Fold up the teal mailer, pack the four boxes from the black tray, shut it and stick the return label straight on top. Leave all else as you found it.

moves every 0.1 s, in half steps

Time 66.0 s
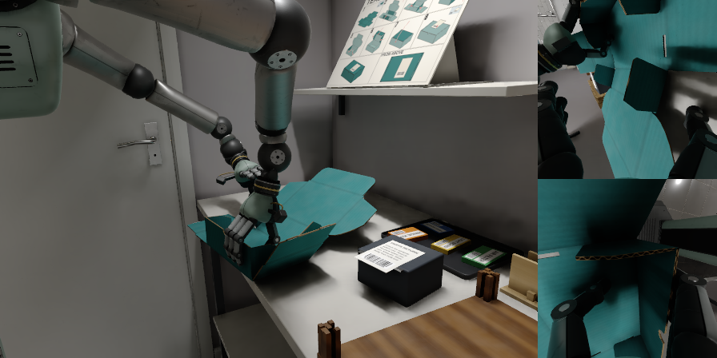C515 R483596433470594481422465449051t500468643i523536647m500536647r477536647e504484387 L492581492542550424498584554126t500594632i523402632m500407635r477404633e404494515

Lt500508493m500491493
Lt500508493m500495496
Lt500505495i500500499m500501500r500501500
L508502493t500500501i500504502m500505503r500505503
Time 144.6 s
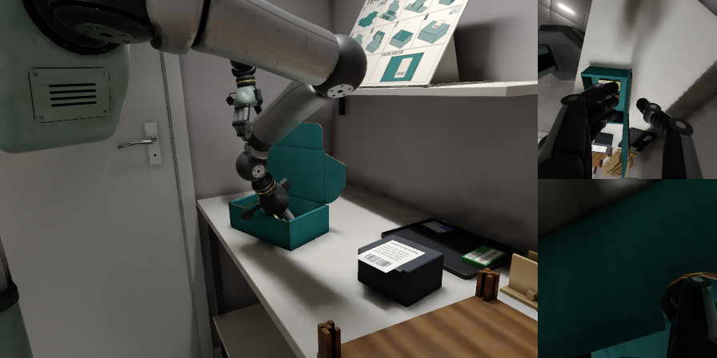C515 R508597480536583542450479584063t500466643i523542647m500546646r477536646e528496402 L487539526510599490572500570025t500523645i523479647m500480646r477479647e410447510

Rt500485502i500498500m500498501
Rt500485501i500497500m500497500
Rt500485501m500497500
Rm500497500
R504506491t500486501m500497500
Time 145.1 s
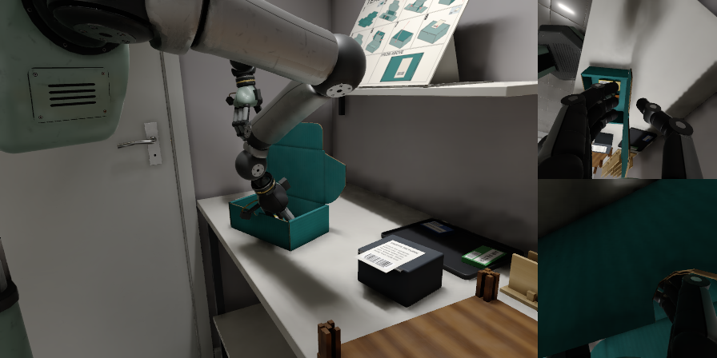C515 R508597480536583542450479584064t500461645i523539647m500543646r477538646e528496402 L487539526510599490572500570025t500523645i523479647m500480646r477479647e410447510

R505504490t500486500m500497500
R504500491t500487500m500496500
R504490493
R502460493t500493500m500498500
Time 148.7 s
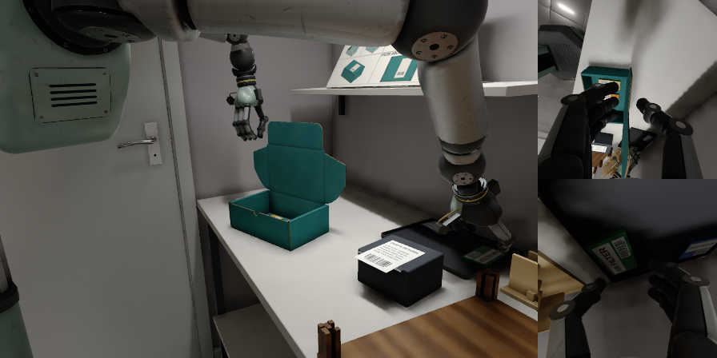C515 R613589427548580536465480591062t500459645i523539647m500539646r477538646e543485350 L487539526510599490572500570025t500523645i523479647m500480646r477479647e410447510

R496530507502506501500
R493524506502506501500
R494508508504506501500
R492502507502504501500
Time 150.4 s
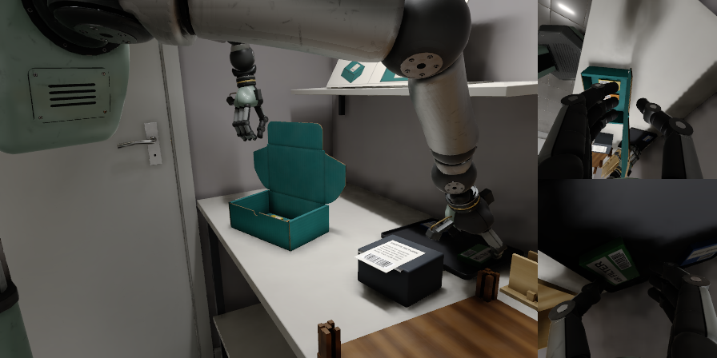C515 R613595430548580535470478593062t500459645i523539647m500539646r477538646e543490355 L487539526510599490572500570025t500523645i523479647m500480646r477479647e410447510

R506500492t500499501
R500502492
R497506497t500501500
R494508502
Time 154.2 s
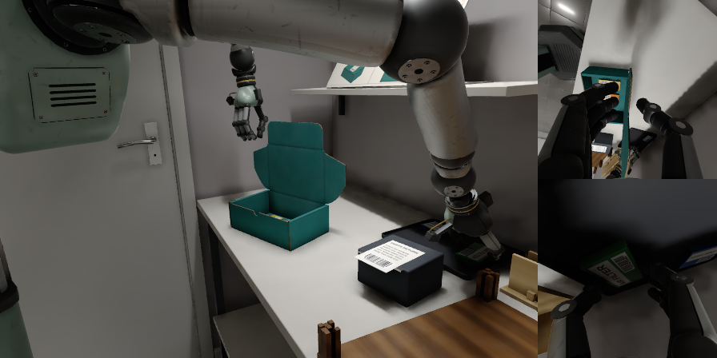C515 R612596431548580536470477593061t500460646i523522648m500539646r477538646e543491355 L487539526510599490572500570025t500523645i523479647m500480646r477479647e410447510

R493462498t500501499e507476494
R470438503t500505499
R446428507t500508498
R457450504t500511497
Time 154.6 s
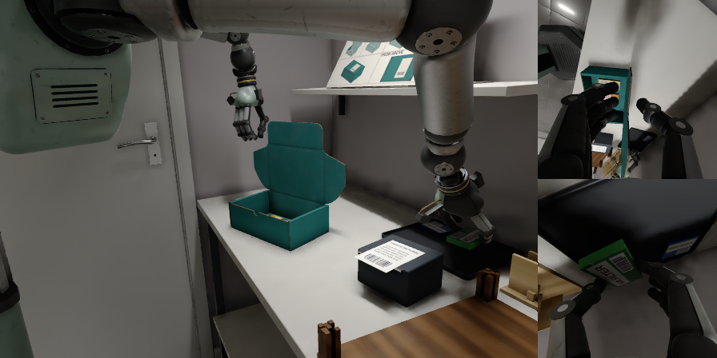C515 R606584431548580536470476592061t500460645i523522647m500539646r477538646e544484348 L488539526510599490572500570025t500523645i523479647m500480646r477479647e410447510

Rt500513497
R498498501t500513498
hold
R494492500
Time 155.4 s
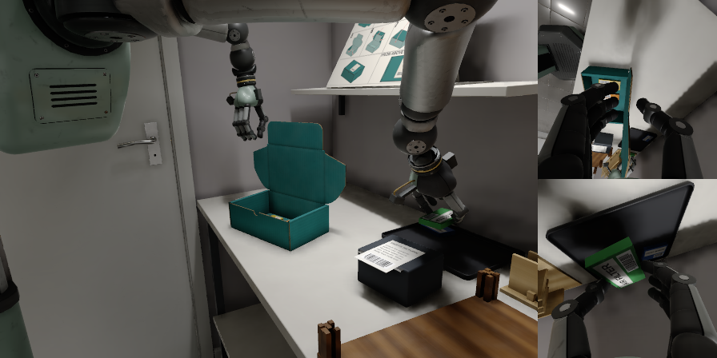C515 R590574433547580538467476591055t500466644i523527648m500539646r477538646e543479341 L487539526510599490572500570025t500523645i523479647m500480646r477479647e410447510

R403482516500496500500
R401492517500496500500
R401498517500494500500
R398496515500494500500
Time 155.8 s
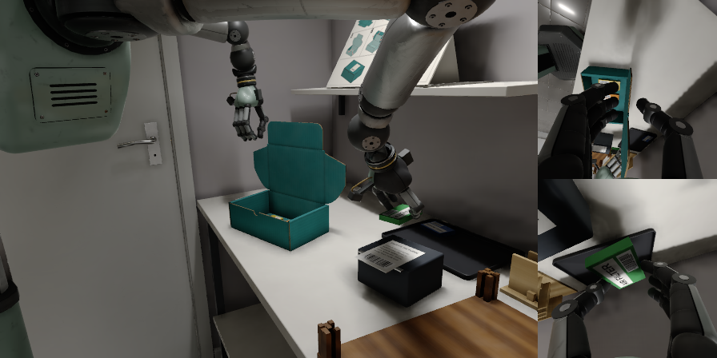C515 R569573437546580540464476590055t500466644i523527648m500539646r477538646e543478340 L488539526510599490572500570025t500523645i523479647m500480646r477479647e410447510

R396496516498494501500e505502530
R399496517498494501500e505500540
R400496523500496500500e506504550
R400500527500496500500e505508565
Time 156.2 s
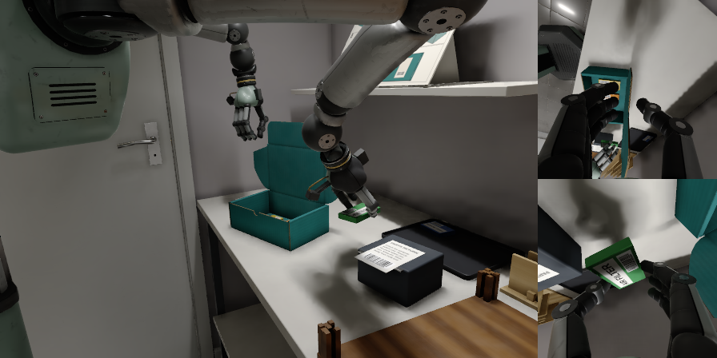C515 R547572442544580541460476589055t500466644i523527648m500539646r477538646e544478347 L487539526510599490572500570025t500523645i523479647m500480646r477479647e410447510

R408502542500494500500e499510584
R412502555500494500500
R418502562500496500500
R423502566498496501500
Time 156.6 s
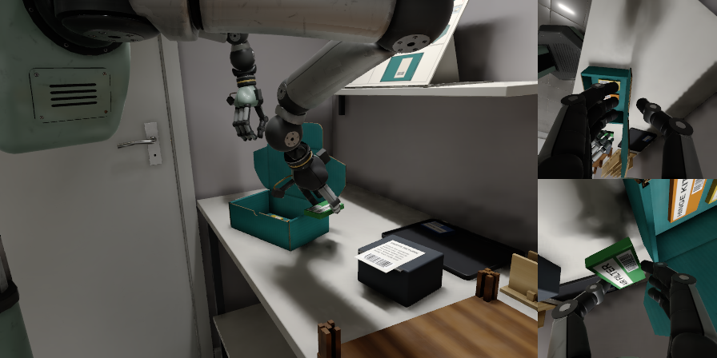C515 R529573454542580543457476587055t500466644i523527648m500539646r477538646e544482367 L487539526510599490572500570025t500523645i523479647m500480646r477479647e410447510

R428502573e472516617
R435500577e466512612
R438500579e460510605
R440504578500498500500
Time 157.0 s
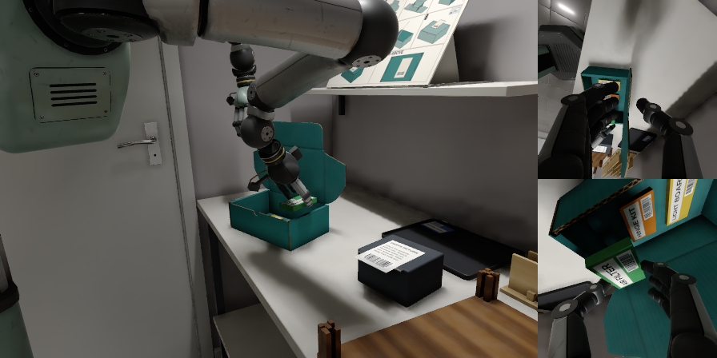C515 R515574472542580543456477587055t500466644i523527648m500539646r477538646e536485391 L487539526510599490572500570025t500523645i523479647m500480646r477479647e410447510

R447524570
R459550554
R479576527e471542529
R493584506e482540509
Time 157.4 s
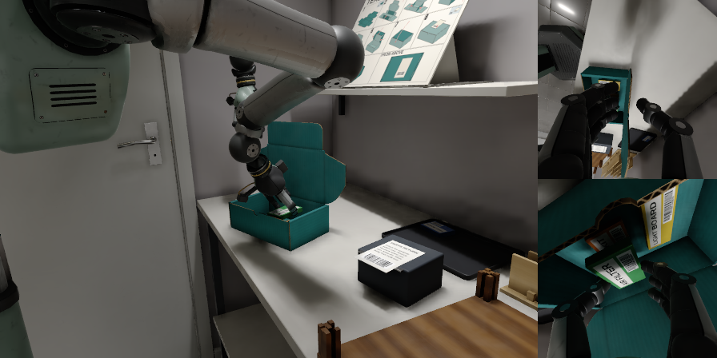C515 R508587482542580542456477587055t500466644i523527648m500539646r477538646e528492404 L487539526510599490572500570025t500523645i523479647m500480646r477479647e410447510

R499564498e492528500
R503534495
R501510496
R499502496
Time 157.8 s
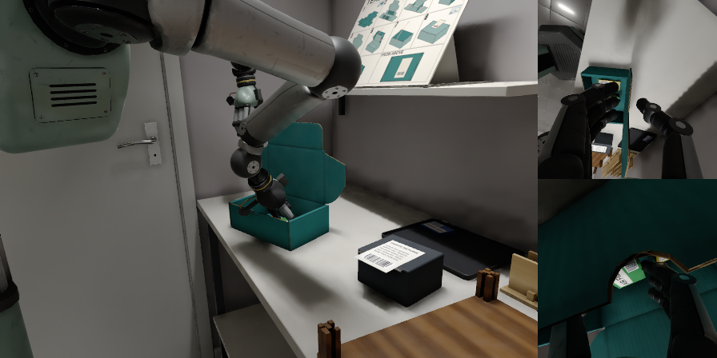C515 R508593482541580543456476586055t500467644i523527648m500539646r477538646e526496404 L487539526510599490572500570025t500523645i523479647m500480646r477479647e410447510

hold
hold
Rt500497501i500492498
Rt500499500i500497499
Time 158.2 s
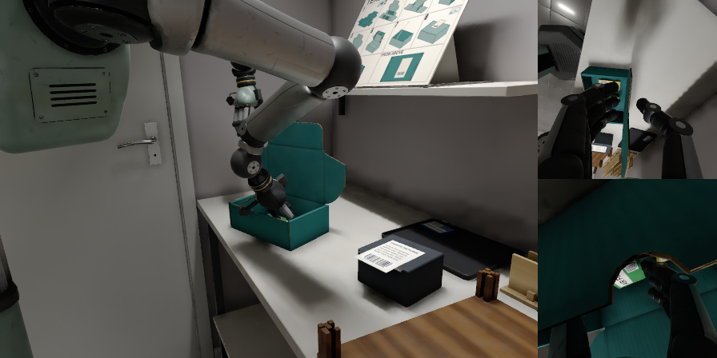C515 R508594482541580543456476586056t500465644i523527648m500539646r477538646e526496404 L487539526510599490572500570025t500523645i523479647m500480646r477479647e410447510

R501500496i500501500
Rm500501500r500501500
Ri500501500m500502500r500502500
Rt500499500i500501500
Rt500497500i500503500m500504500r500504500
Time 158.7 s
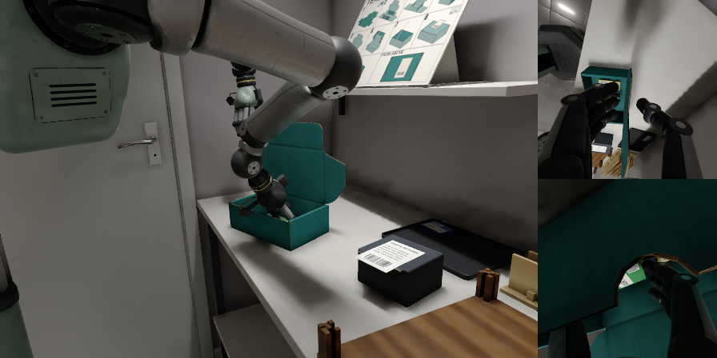C515 R508594481541580543455477586058t500465644i523530648m500540646r477540646e526496404 L487539526510599490572500570025t500523645i523479647m500480646r477479647e410447510

Rt500492500i500507499m500507500r500507500
Rt500490500i500512498m500510500r500510500
Rt500488501i500516498m500511500r500511500
Ri500514499m500507500r500507500
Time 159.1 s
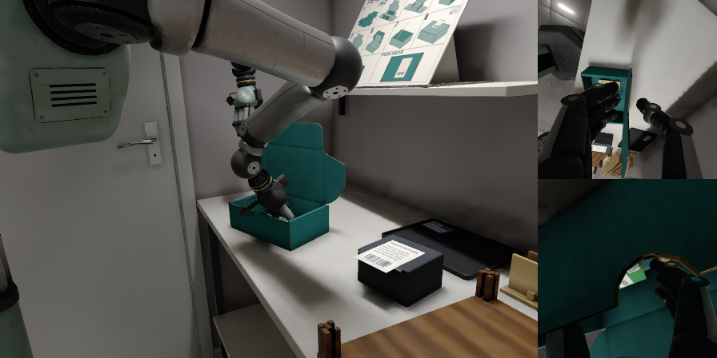C515 R508594481541580543455477586078t500455645i523542647m500551647r477550647e526496404 L487539526510599490572500570025t500523645i523479647m500480646r477479647e410447510

Rm500503500r500503500
Rt500497500i500504500m500499500r500499500
Ri500501500
Rm500497500r500497500
R499498498m500497500
Rt500499500m500497500
R501496496
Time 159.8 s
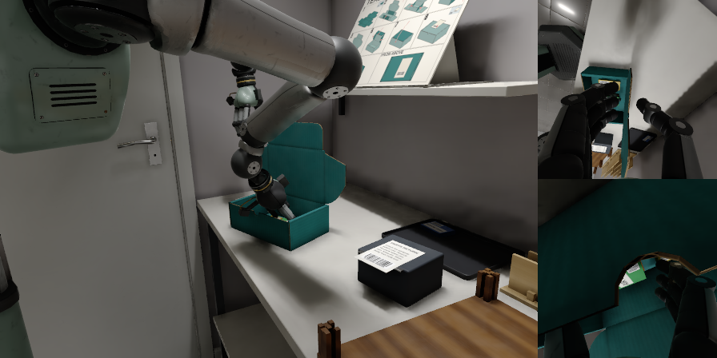C515 R508594481541580543455477586081t500451645i523548647m500549647r477549647e526496404 L487539526510599490572500570025t500523645i523479647m500480646r477479647e410447510

R501494496
R501490498
R501482496
R500462494
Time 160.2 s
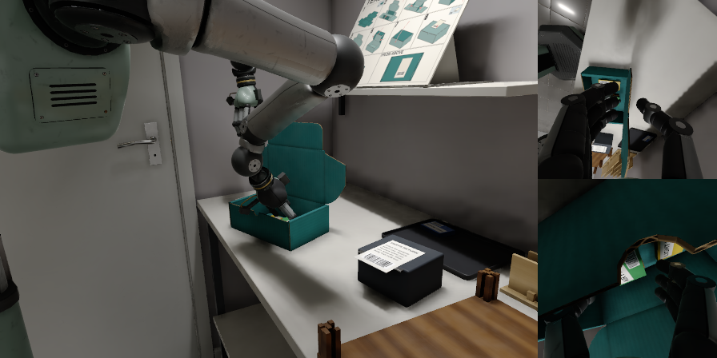C515 R509592481541580543455477586080t500451645i523548647m500548647r477549647e527495403 L487539526510599490572500570025t500523645i523479647m500480646r477479647e410447510

R498442494
R499432496e509466502
R503438489
R524456462499502498500
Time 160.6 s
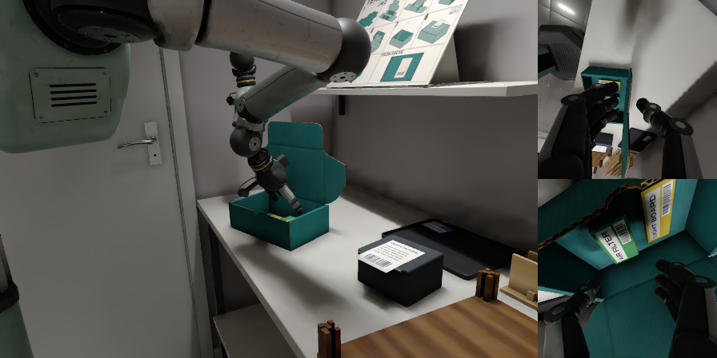C515 R509579480541580543455476586080t500451645i523548647m500548647r477549647e530489402 L487539526510599490572500570025t500523645i523479647m500480646r477479647e410447510

R545480433499504498500
R557490419500506500500
R561492416500506500500e540480415
R562494419498506499500
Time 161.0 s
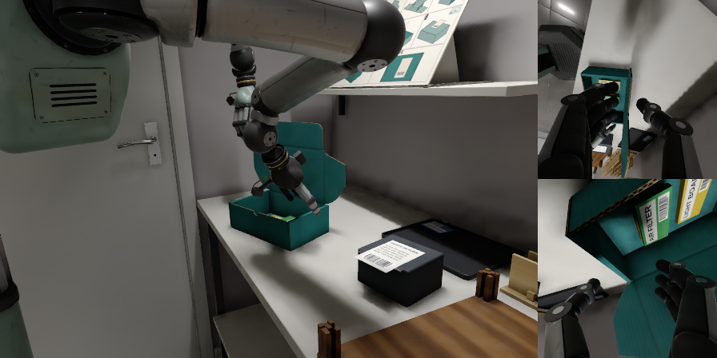C515 R521576463543580542458477588080t500451645i523548647m500548647r477549647e539485385 L487539526510599490572500570025t500523645i523479647m500480646r477479647e410447510

R564496425498508499500
R570500432498510499500
R577504436498512499500e514488421
R585506450498512499500e511486432
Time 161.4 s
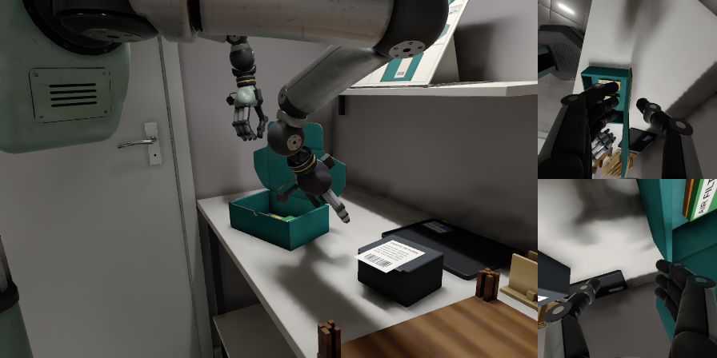C515 R536576448547580537465479591080t500451645i523548647m500548647r477549647e543483366 L487539526510599490572500570025t500523645i523479647m500480646r477479647e410447510

R590502472499512498500e508488450
R594500495499510498500e503490474
R593498519498508501500
R593496531498508501500
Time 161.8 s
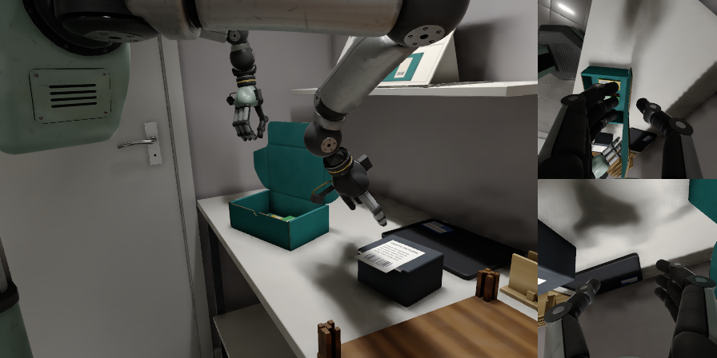C515 R557577446550581532472480594080t500451645i523548647m500548647r477549647e544480360 L487539526510599490572500570025t500523645i523479647m500480646r477479647e410447510

R592494536499508498500
R591494534499508498500e498496536
R591496532499506498500
R593502533499506498500
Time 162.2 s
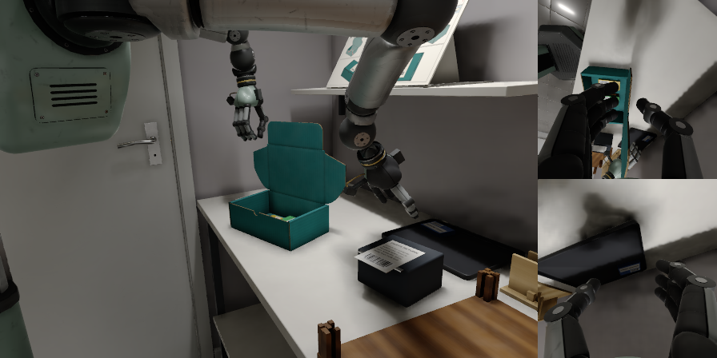C515 R578576453552580529477481595080t500451645i523548647m500548647r477549647e544480366 L487539526510599490572500570025t500523645i523479647m500480646r477479647e410447510

R591514532499508498500
R584528532499508498500
R579544527499508498500
R570550525499508498500
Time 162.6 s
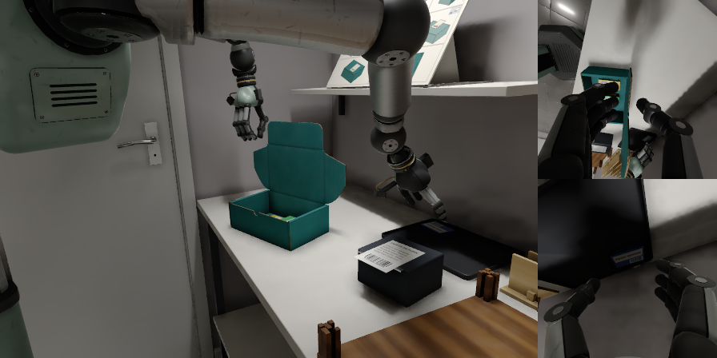C515 R598583460554580524483482597080t500451645i523548647m500548647r477549647e541486379 L487539526510599490572500570025t500523645i523479647m500480646r477479647e410447510

R563548523499506498500
R540534515499504498500
R514512504
hold
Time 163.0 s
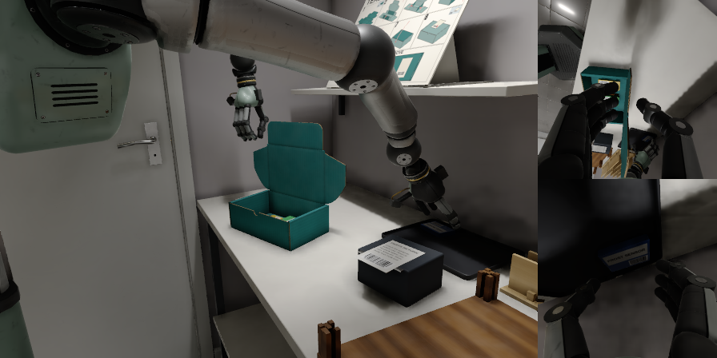C515 R608591464555580522486483598080t500451645i523548647m500548647r477549647e535494390 L488539526510599490572500570025t500523645i523479647m500480646r477479647e410447510

hold
hold
R496500499
hold
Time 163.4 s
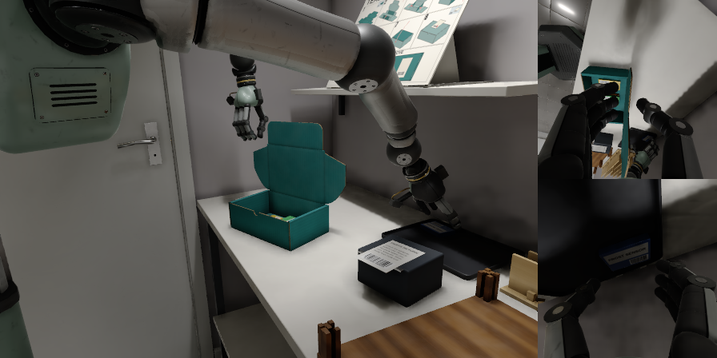C515 R608591464556580522486483598080t500451645i523548647m500548647r477549647e535494390 L487539526510599490572500570025t500523645i523479647m500480646r477479647e410447510

R494500500
hold
hold
hold
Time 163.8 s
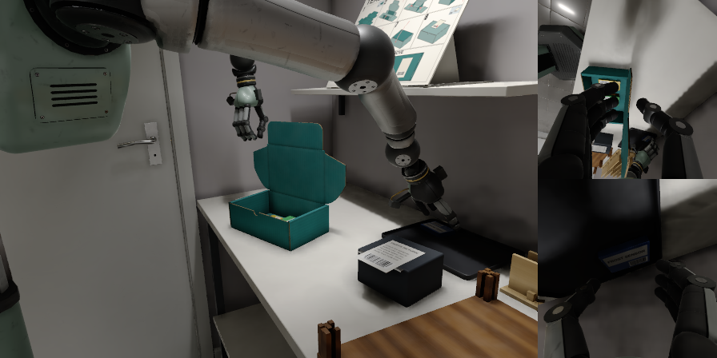C515 R607591464556580522486483598080t500451645i523548647m500548647r477549647e535494390 L487539526510599490572500570025t500523645i523479647m500480646r477479647e410447510

R498510501502506501500t500501500i500498500m500498500r500498500
R497522503502510501500i500499500m500499500r500499500
R497522503t500508500i500496500m500495500r500495500
R498514501t500502500i500498500m500498500r500497500
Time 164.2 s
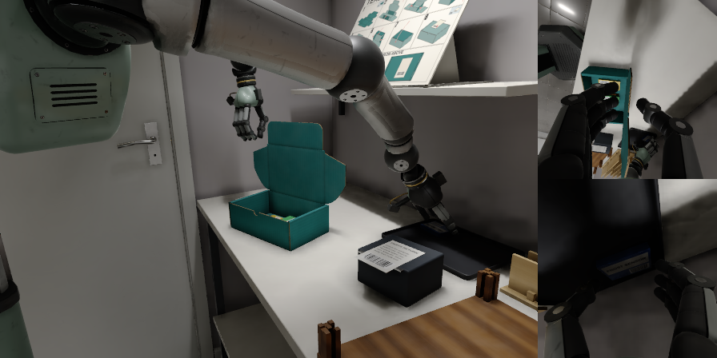C515 R608595465556580520490482598077t500452645i523547647m500547647r477547647e532498394 L487539526510599490572500570025t500523645i523479647m500480646r477479647e410447510

R498510494t500504500i500497500m500497500r500497500
R498508492t500510500i500494500m500494500r500494500
Rt500498500i500499500m500499500r500499500
Rt500497500i500501500m500501500r500501500
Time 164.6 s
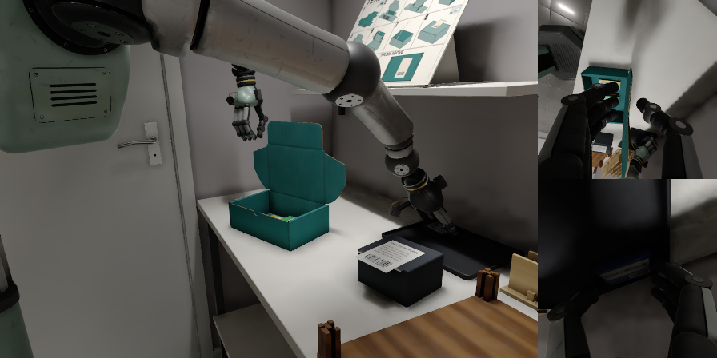C515 R608597464556580520490482598066t500458645i523543647m500542647r477542647e531499394 L487539526510599490572500570025t500523645i523479647m500480646r477479647e410447510

R496502499t500494500m500503500
Rt500494500
R496502495t500499500i500490500
Rt500503500i500488500
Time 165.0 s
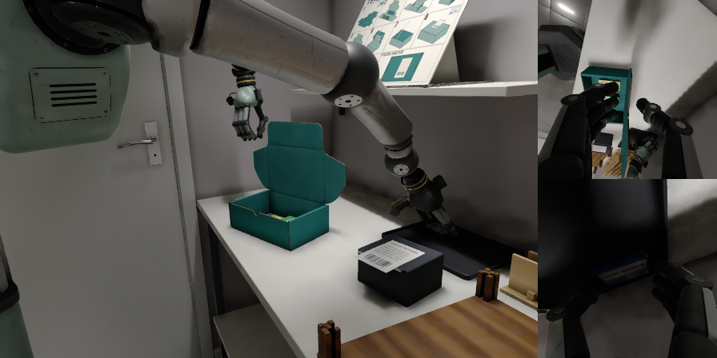C515 R608597464556580520490482598071t500456645i523543647m500545647r477545647e531500395 L487539526510599490572500570025t500523645i523479647m500480646r477479647e410447510

Rt500504501i500488500
Rt500505501i500490500
Rt500506501i500487499
Ri500487498
Rt500506500
Rt500506499
hold
Rt500506498
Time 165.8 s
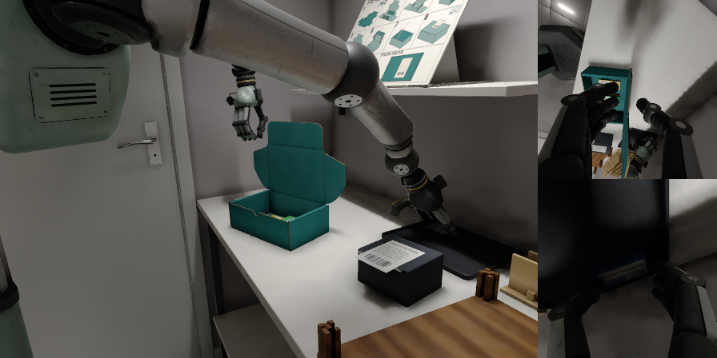C515 R608597464556580520490482598070t500457645i523536647m500545647r477545647e531500395 L487539526510599490572500570025t500523645i523479647m500480646r477479647e410447510

hold
hold
R494482495e504486501
R492460494
R474440489
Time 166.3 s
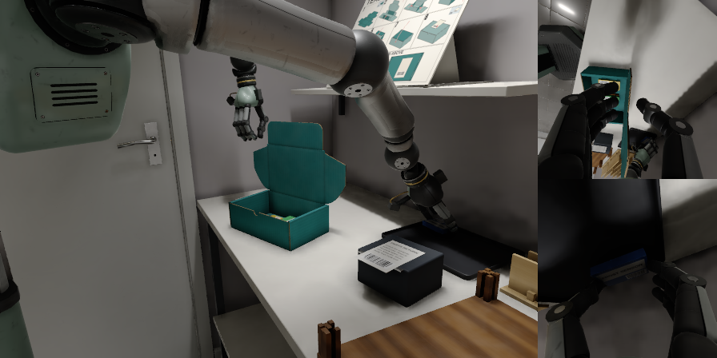C515 R607592463556580520490482598071t500456644i523536647m500545647r477545647e533496392 L488539526510599490572500570025t500523645i523479647m500480646r477479647e410447510

R451434481
R460448485
R483478492
hold
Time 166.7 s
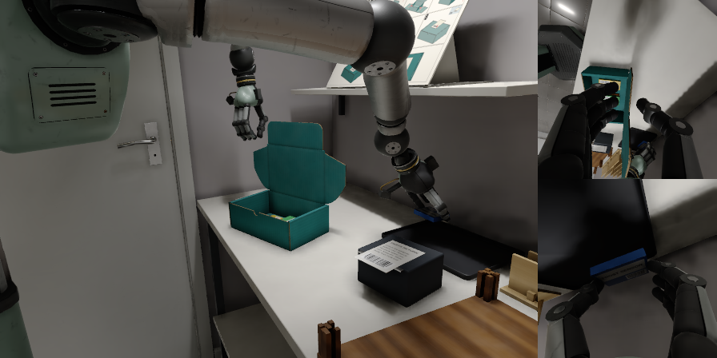C515 R601584461556580521490482598071t500456644i523536647m500545647r477545647e539488383 L487539525510599490572500570025t500523645i523479647m500480646r477479647e410447510

hold
hold
hold
R497494497
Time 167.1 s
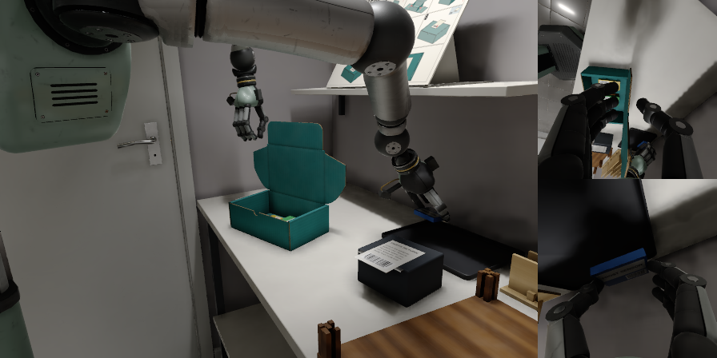C515 R601584461556580520490482598071t500456644i523536647m500545647r477545647e539488383 L487539526510599490572500570025t500523645i523479647m500480646r477479647e410447510

R499494496
R499494498
hold
hold
hold
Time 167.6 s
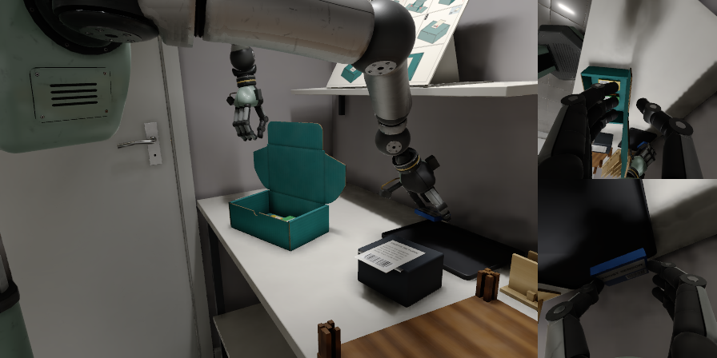C515 R601583461556580520490482598071t500456644i523536647m500545647r477545647e539488383 L487539526510599490572500570025t500523645i523479647m500480646r477479647e410447510

R465470487500496500500
R434444473500490500500e523458443
R418444463502486499500e522456433
R412464457500484500500
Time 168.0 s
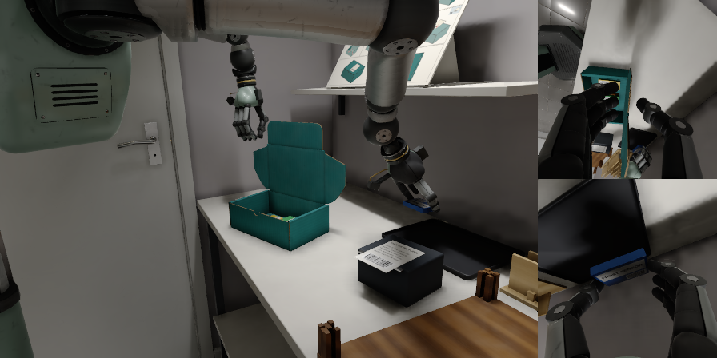C515 R590575457555580525484481597071t500456644i523536647m500545647r477545647e543481372 L487539526510599490572500570025t500523645i523479647m500480646r477479647e410447510

R409482452498484501500
R411492453500486500500
R411498451500486500500e505494446
R408498448498486501500e503494453
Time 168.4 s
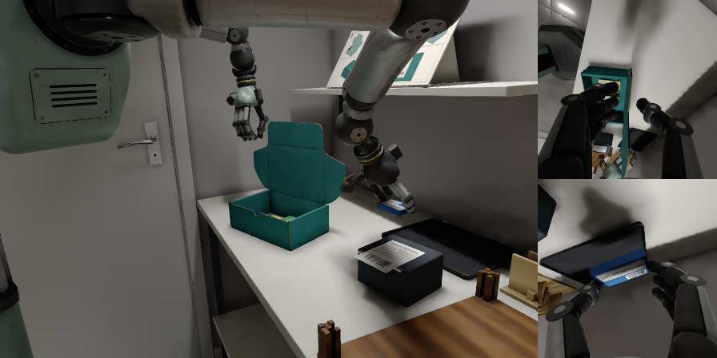C515 R570573446552580531473481594071t500456644i523536647m500545647r477545647e544478357 L487539526510599490572500570025t500523645i523479647m500480646r477479647e410447510

R406496450498486501500e500500456
R407496454500484500500e498502459
R407498475500484500500e500502487
R407502502500486500500e500506527
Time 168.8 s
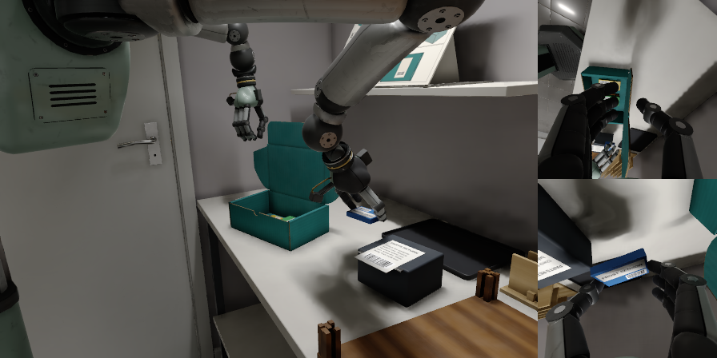C515 R550572437548580536462482591071t500456644i523536647m500545647r477545647e544478349 L487539525510599490572500570025t500523645i523479647m500480646r477479647e410447510

R413500538500488500500
R420502563498490501500
R424502574498490501500
R426502576500492500500e484514609
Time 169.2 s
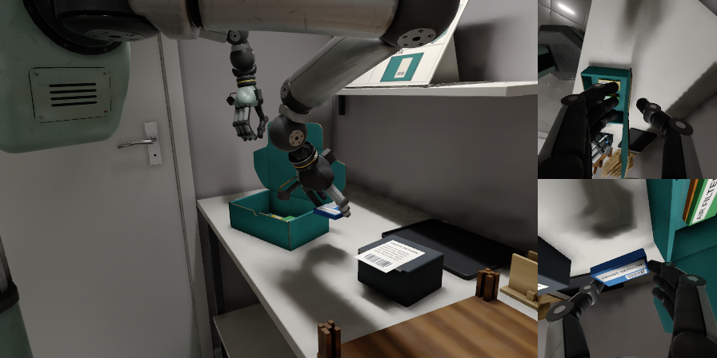C515 R532573450544580540454482587071t500456644i523536647m500545647r477545647e544481367 L487539526510599490572500570025t500523645i523479647m500480646r477479647e410447510

R430502573500494500500e476510609
R433500576500494500500e468514603
R436498579e464516598
R438502581500496500500e457512594
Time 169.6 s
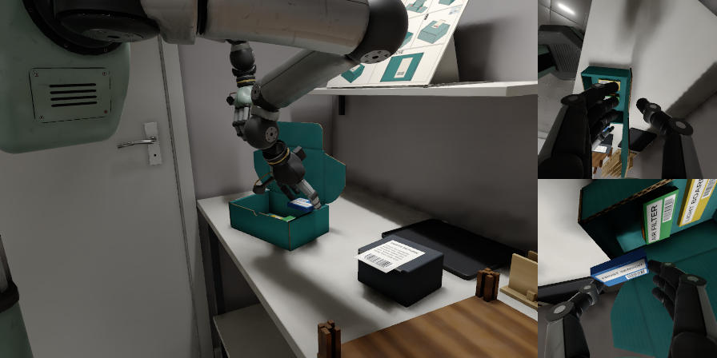C515 R519573465543580542451482585071t500456644i523536647m500545647r477545647e537484390 L487539526510599490572500570025t500523645i523479647m500480646r477479647e410447510

R443514575e453520582
R448532565500498500500e457530567
R468560539e468538539
R487580514e479544514
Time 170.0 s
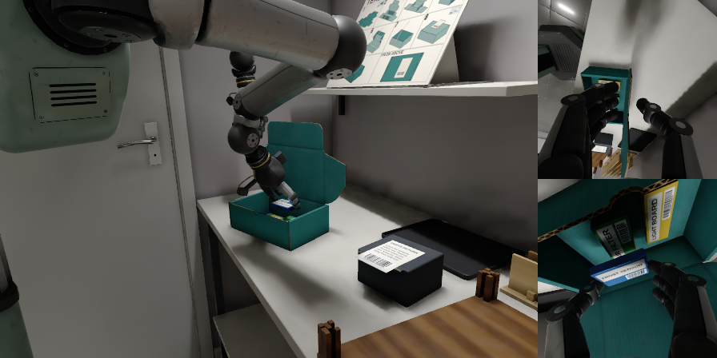C515 R507581481542581542449482584071t500456644i523536647m500545647r477545647e528490405 L487539526510599490572500570025t500523645i523479647m500480646r477479647e410447510

R500564500e492532500
R501534496e498514499
R499512496
hold
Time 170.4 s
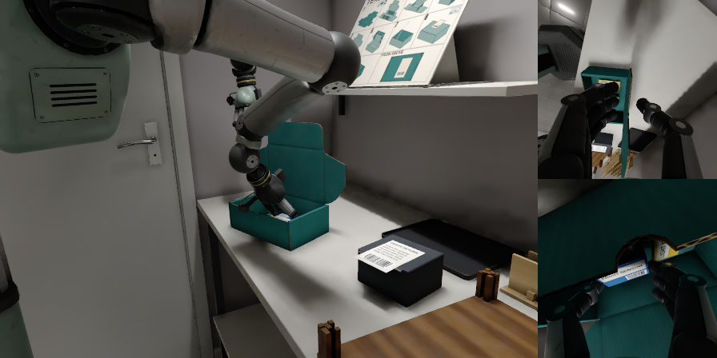C515 R507590482542580543449482584071t500456644i523536647m500545647r477545647e526494405 L487539526510599490572500570025t500523645i523479647m500480646r477479647e410447510

R499502496500498500500
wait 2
Rt500501501i500492499
Ri500497500
R499500496t500499500i500501500
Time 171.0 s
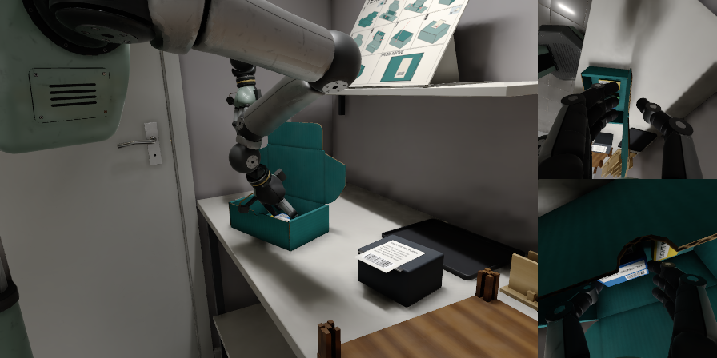C515 R507591482541580543449482584072t500455645i523536647m500545647r477545647e526494405 L487539526510599490572500570025t500523645i523479647m500480646r477479647e410447510

Rm500501500r500501500
Ri500501500m500502500r500502500
Rt500499500i500501500
Rt500497500i500503500m500504500r500504500
Rt500494500i500508500m500506500r500506500
Rt500495500i500510500m500504500r500504500
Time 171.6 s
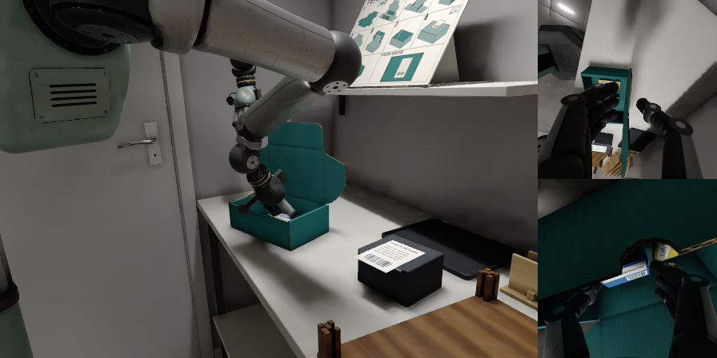C515 R507591481541580543448482584081t500451644i523542647m500550647r477550647e526494405 L487539526510599490572500570025t500523645i523479647m500480646r477479647e410447510

Rm500501500r500501500
Rt500499501m500499500r500499500
Rm500498500r500498500
R499494498
R499490498
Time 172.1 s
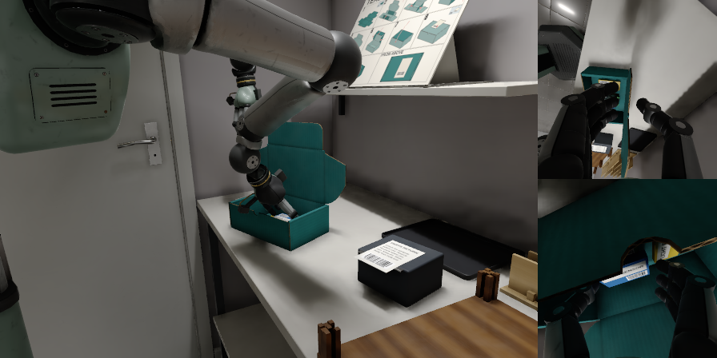C515 R507591481541580543449482584082t500449645i523548647m500549647r477549647e527494405 L487539526510599490572500570025t500523645i523479647m500480646r477479647e410447510

R498480499
R497444497
R496416495
R496440495
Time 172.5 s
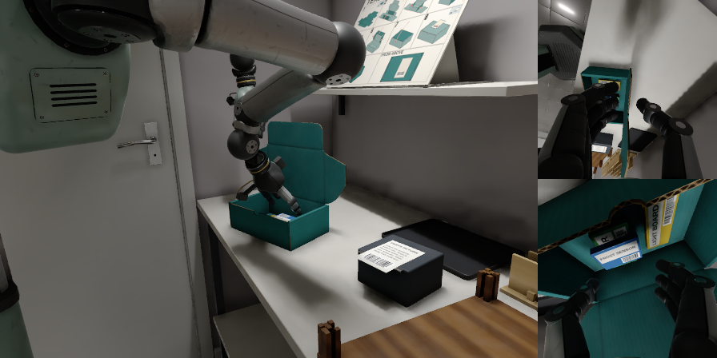C515 R507580481541580543448481584082t500449645i523548647m500549647r477549647e528490404 L487539526510599490572500570025t500523645i523479647m500480646r477479647e410447510

R497478497
Re497496505
hold
hold
